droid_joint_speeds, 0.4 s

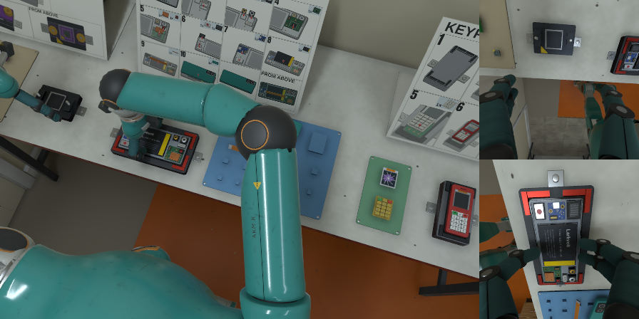R joints 138 18 -97 81 115 -72 86, 424 144 890, 1 -1 -100, 100 0 1, 54, tips 0 -36 134, 12 35 135, -12 35 135. L joints 56 119 -20 118 -62 87 -58, 380 393 990, 1 -1 -100, 0 -100 1, 126, tips 0 75 145, 12 -74 147, -12 -74 147. Torso joints 392. Base. Camera 134 -175 1794, 31 10 -94, 29 -96 -1

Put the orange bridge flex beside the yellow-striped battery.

[-0.04, 0.56, 0.10, 0.51, -0.09, 0.02, -0.83, 0.57, 0.000, 0.000, 0.000, 0.000, 0.000, 0.000, 0.000, 0.000, 0.000, 0.00, 0.00, 0.00, 0.00, 0.00, 0.00, 0.00, 0.00, 0.000, 0.000, 0.000, 0.000, 0.000, 0.000, 0.000, 0.000, 0.000, -0.001, 0.000, 0.000, 0.000]
